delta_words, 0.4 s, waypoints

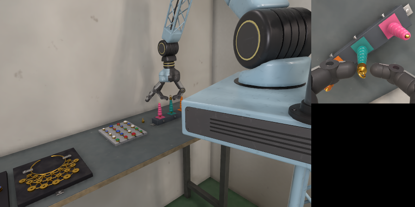R 59 343 1097, 0 100 0, -100 0 8, 20, tips 0 -23 158, 30 125 157, 0 21 160, -30 125 157. Base. Camera 457, -2 31 95, 100 7 0

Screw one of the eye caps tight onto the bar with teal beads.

R near 1 tipaway 1 ccw 51 close 1t500499500i500500500m500500500r500500500 B500500500
